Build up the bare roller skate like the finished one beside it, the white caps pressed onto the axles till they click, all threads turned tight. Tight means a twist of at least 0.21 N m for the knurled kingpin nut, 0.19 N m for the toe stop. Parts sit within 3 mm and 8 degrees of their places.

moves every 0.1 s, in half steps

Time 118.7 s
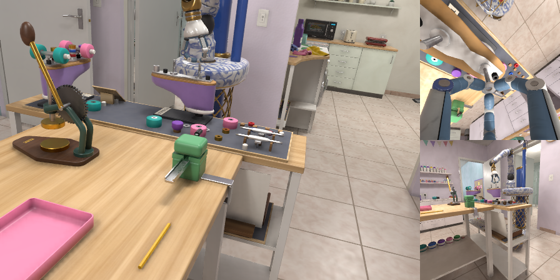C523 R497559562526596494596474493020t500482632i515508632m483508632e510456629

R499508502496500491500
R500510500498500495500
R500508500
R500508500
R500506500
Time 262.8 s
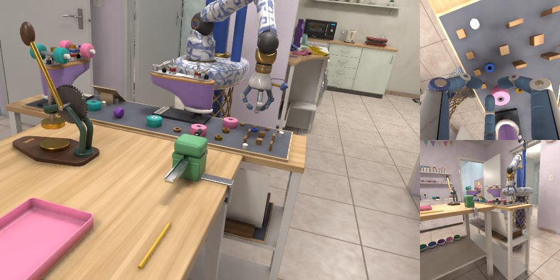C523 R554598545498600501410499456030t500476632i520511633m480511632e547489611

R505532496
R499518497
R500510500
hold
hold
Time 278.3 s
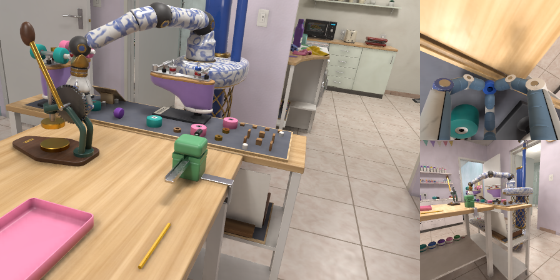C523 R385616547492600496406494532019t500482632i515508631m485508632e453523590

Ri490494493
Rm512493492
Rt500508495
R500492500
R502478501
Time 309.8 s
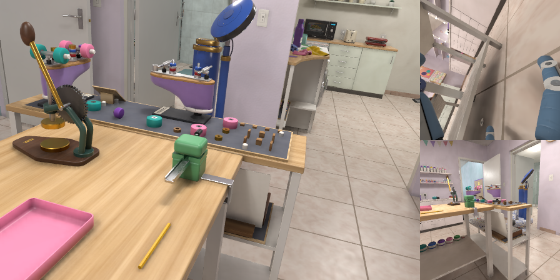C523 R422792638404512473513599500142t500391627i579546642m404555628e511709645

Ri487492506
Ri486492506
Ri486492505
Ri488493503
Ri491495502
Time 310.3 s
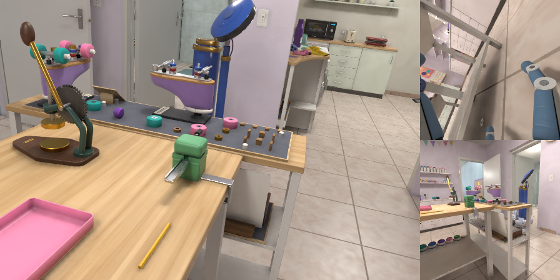C523 R422792638404512473513599500142t500391627i559534650m404555628e511709645

Ri494496501
R499500497500498500500i494497500
R491504486499494502500
R484510474499492502500i496498499
R480514465498490499500i496498499
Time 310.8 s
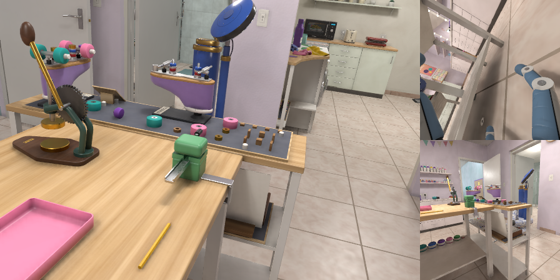C523 R420793635405511470512599500142t500391627i551529650m404555628e510711646

R477516461498488499500i496498499
R478516459497486501500i496497499
R479512458497486501500i496497499
R477510457498488499500i496497499
R480510456498488499500i496498499e468508497
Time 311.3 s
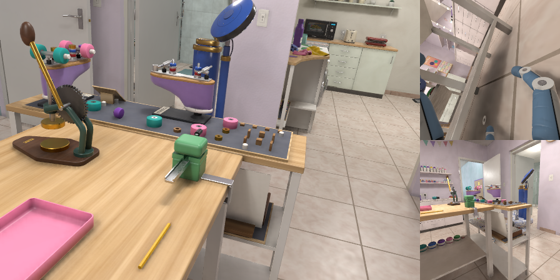C523 R414797623409510459512599499142t500391627i545525649m404555628e505717648

R483508455498488499500i496498498e457500491
R481508454498490499500i496498498e455500492
R481508454498492499500e455502495
R482506457498492499500i498499499e465504498
R486504466498492499500
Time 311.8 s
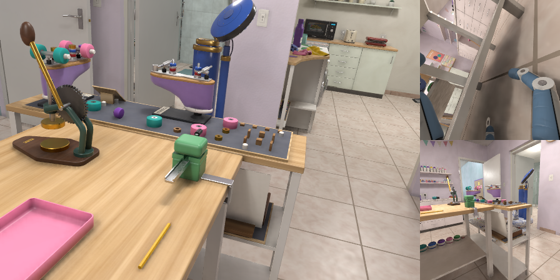C523 R409799610413510451512599498142t500391627i539523647m404555628e493718647

R491502475
R494500486498498499500
R497502492499498497500
hold
hold
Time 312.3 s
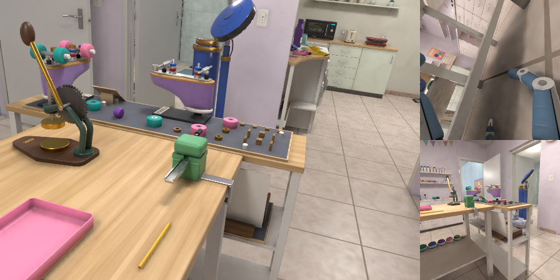C523 R407800606415511449513599498142t500391627i539522646m404555628e492718647

hold
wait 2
R499500497
R497500492
R497500492
R497500492
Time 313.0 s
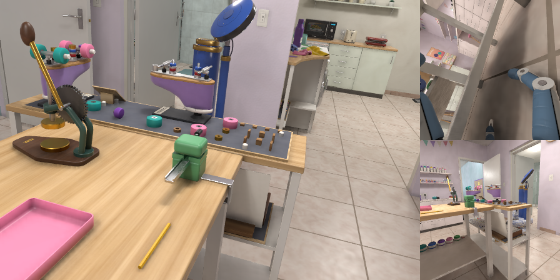C523 R407800605415511449514599498142t500391627i539522646m404555628e491718647

R497500489
R497500489e485500499
R497500489e485500499
R498500490e489500499
R497502492e488502501
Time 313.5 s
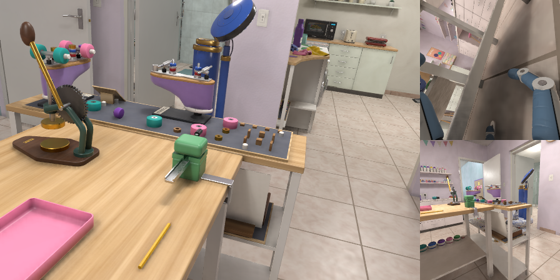C523 R406800602415510449513599498142t500391627i539522646m404555628e488718647

R497500489e489502499
R498500490e491502500
R497500492e491502500
Re494502499
hold
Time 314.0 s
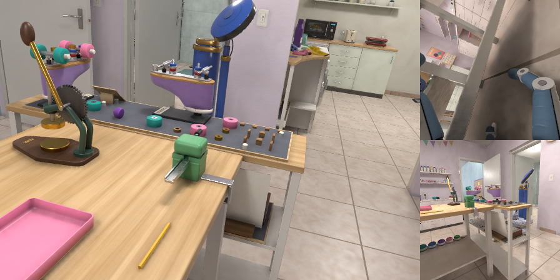C523 R406800600415510449513599498142t500391627i539522646m404555628e486718647

R500500500
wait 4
R500502500
Re491502500
R500502500
hold
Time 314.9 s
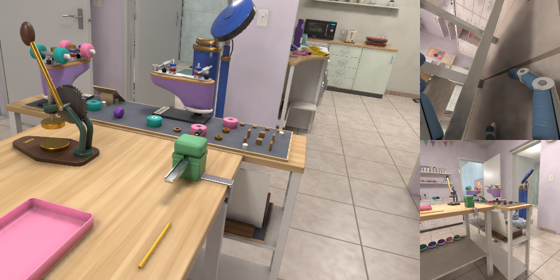C523 R406801600415511449514599498142t500391627i539522646m404555628e485718647

R500502500e491502500
R500502500e488502501
R500502500e491502500
R500502500e493502501
R500498500e503500499
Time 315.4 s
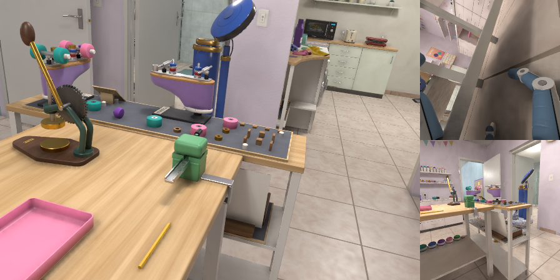C523 R406801599415511449514599497142t500391627i539522646m404554629e483718647

Re504500500
hold
R500500500
hold
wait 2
R500500500501500503500
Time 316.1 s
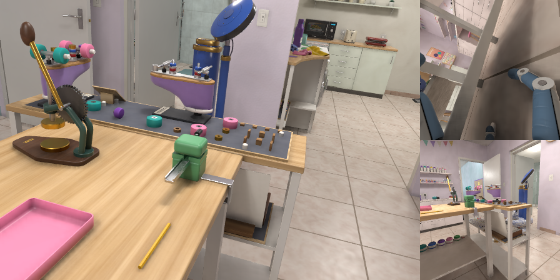C523 R406801600415511449514599498142t500391627i539522646m404555629e483718647

hold
R499502502e491500500
R503502506502502501500
R506500514502504501500
R507500517502504501500
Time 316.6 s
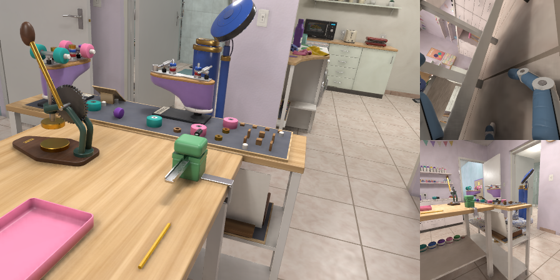C523 R406801601414510450513599498142t500391627i539522646m404554629e483718647

R507500517502504501500
R508500515502506501500
R508500515502506501500
R507500517503504499500
R507500517503504499500
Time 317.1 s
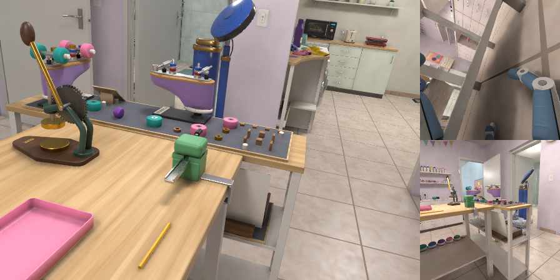C523 R408801606412511454513599498142t500391627i539522646m404554629e485717646

R508498515502506501500
R508500515502506501500
R508500515502504501500
R508500515502504501500
R505500512502504501500
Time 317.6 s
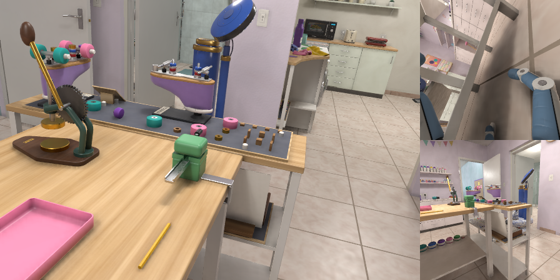C523 R411801610410511459513599498142t500391627i539522646m404554629e486715645

R503500506
R501500503
hold
hold
R503500504502502501500
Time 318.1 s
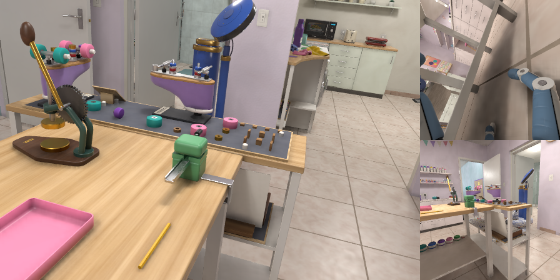C523 R411801611409511460513599498142t500391627i539522646m404554629e487715645

R506500510502504501500
R508500515503506499500
R510500519504508500500
R515498523504510500500
R517498529504512500500
